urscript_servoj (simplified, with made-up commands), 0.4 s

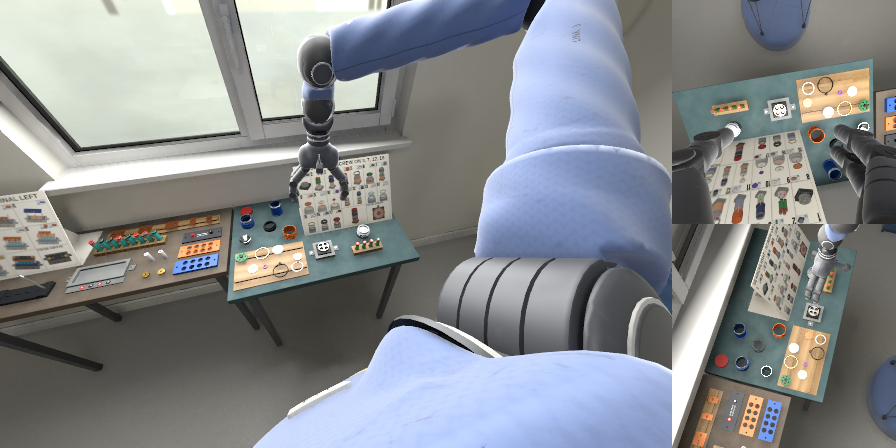R joints 132 54 -129 126 -71 17 100, 614 -328 309, 1 5 -100, 55 84 5, 129, tips 0 -78 177, 15 74 178, -15 74 178. Torso joints 666. Head -35 46. Camera 121 -53 763, 57 -39 -72, -57 -82 0
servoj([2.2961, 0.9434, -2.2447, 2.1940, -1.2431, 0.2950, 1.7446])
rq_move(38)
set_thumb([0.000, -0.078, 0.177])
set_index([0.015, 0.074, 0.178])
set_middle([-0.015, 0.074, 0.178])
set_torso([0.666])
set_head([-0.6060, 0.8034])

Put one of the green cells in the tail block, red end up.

servoj([2.3058, 1.0601, -2.2786, 2.2096, -1.2068, 0.2797, 1.4181])
rq_move(86)
set_thumb([0.000, -0.066, 0.177])
set_index([0.015, 0.055, 0.178])
set_middle([-0.015, 0.055, 0.178])
set_head([-0.6040, 0.8032])
